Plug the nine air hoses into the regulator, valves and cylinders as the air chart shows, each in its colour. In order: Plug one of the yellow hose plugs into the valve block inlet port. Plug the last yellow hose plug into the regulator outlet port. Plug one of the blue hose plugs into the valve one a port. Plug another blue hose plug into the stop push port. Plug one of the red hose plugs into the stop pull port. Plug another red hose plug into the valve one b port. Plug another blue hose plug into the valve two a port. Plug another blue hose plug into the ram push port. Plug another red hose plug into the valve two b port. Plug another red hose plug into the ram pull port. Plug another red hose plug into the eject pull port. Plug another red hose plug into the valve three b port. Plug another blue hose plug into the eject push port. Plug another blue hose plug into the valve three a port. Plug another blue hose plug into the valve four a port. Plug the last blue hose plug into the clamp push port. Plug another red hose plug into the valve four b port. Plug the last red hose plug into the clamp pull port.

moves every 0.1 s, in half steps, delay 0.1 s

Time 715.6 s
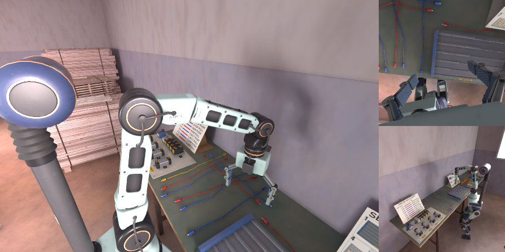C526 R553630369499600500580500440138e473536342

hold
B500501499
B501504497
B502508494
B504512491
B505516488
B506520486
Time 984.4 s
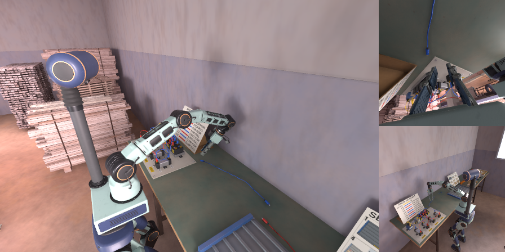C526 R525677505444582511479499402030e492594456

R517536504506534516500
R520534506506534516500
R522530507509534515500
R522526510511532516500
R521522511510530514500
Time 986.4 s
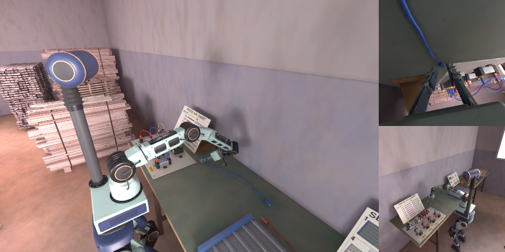C526 R525699515440564548437499422030e499607451

R496510502
R500508500
R501508498
hold
hold
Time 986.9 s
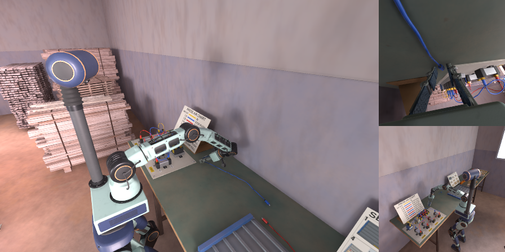C526 R524700516440564548437500422030e500608451

R501508498500500500490
R500508500500500500490
R500508500498500499490
R502508501498500499490
R502508501498500499490
R501508498498500499485
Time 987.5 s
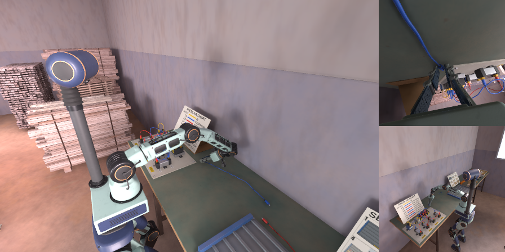C526 R524700516440564548437499422014e500608451

hold
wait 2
R501506498
hold
hold
R499480497496496495500
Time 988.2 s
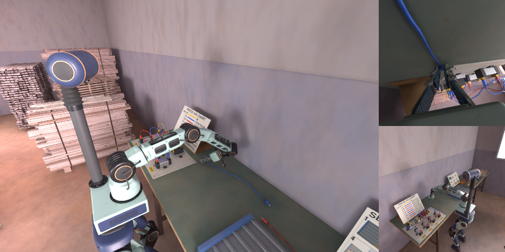C526 R524700516440564548437499422013e500608451

R495452492494490491500
R484430485491480485500
R474432474487474482500
R466434468487470480500
R462436464487468480500
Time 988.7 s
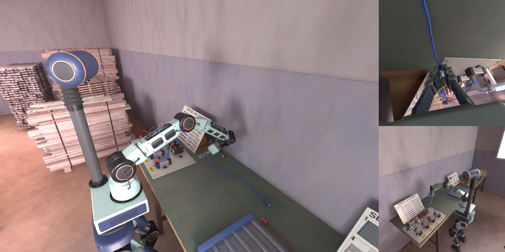C526 R520685510443576532452501412013e491589454

R457436460489466481500
R454438456490466482500
R453440455491466480500
R453440458492466478500
R454444468494466480500
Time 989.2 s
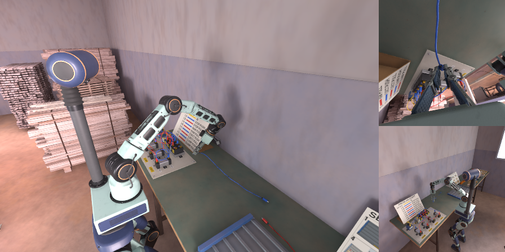C526 R508668499453588510481501402013e473566453

R457448477494466480500
R458452487497466479500
R460454500498468477500
R462456511500468478500
R464460522502468478500
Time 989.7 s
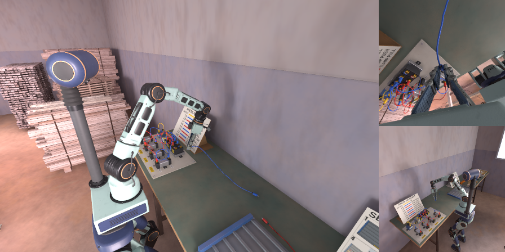C526 R496655497471596496511500401013e455552448

R468466534503470476500
R469468544505470477500
R472470555507470478500
R475474565508470477500e459494505
R478478571510472478500
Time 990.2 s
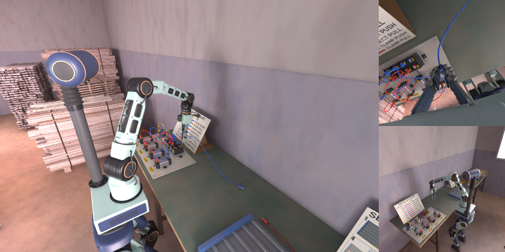C526 R489647510494600497539499408013e443547446

R477480576512472477500
R479484574514470478500
R478488571514470478500
R480494568516472479500
R482502565517472480500
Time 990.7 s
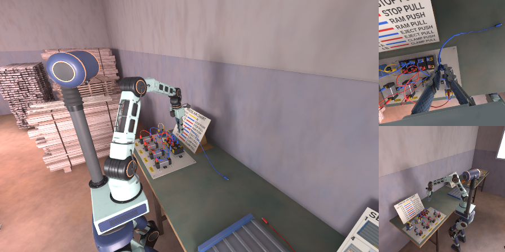C526 R483644530514599510562499422013e436547448

R485512552519470481500
R489524543519470481500
R493540529521472482500
R495556516520472484500
R498564503521470485500
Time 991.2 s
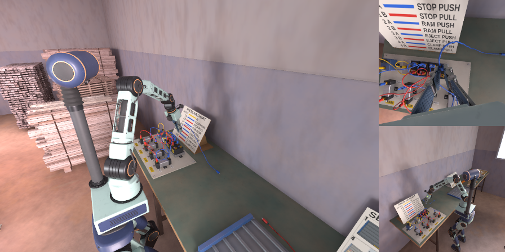C526 R480652540524592532581499441013e434546447

R501566498522470488500
R503566492522470488500
R504564491521472490500
R502556489520476491500
R504546491518480495500
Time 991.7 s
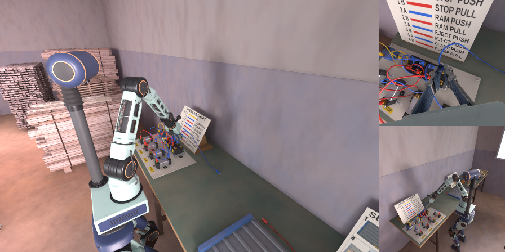C526 R480669539522580555594499465013e443547446

R502526494511486498500
R499510497
R499504497
R500502500500500500500
hold
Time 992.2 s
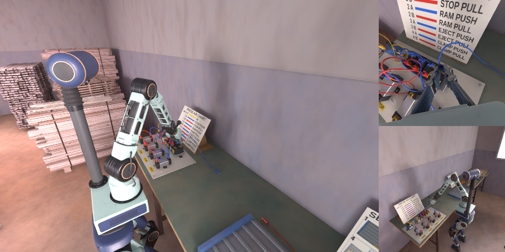C526 R480673538519577561596500471013e450549446

hold
hold
R501510498
R501520498
R501524498
R500520500
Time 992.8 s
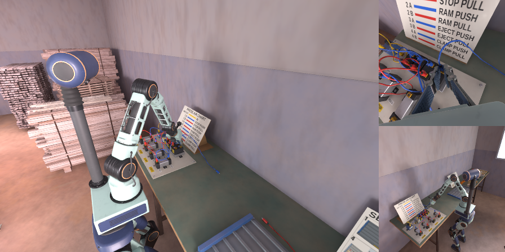C526 R481676538519577561596500471013e451550448

R500514500
R500512500
R498512499
R498512499
hold
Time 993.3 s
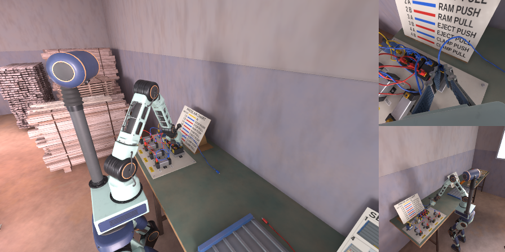C526 R480679538519577561596500471013e451552450

R501508498
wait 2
R501512498
R499516497
R500520496
R500522496
R500524496
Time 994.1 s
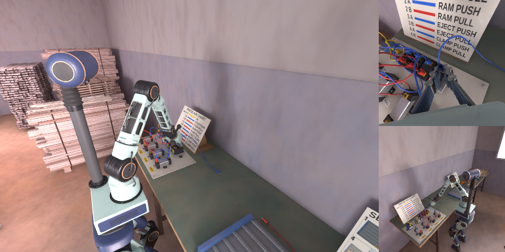C526 R480680538519576562596499471013e452552451

R500526496
hold
hold
hold
R499510497
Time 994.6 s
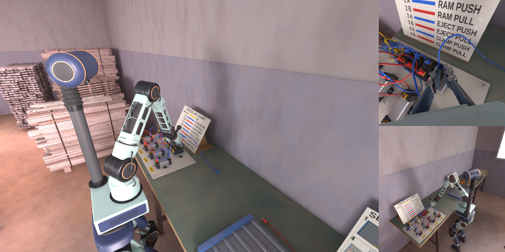C526 R480681538519575563596499471013e452553451

R501502498
R501498498
R500494500
hold
hold
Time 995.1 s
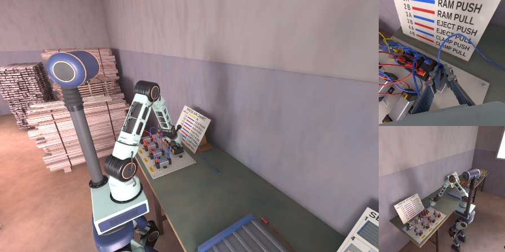C526 R480681538519577561596500471013e451553451

R501496498500500500510
R501498498500500500508
hold
R499500497
R495484485
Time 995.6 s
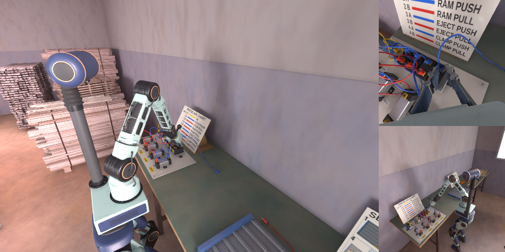C526 R481680538519577560596500471021e451552451

R490462475497498501500
R493440481488492504500
R500428493474488507500
R508422495467486507500
R508422495467484507507
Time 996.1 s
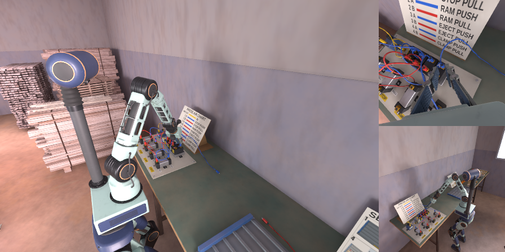C526 R480667534513585551597499476021e453546436

R510428495467482507500
R516436494467482507500
R524448489468482506500
R534460484466482504500
R545478474467482503500
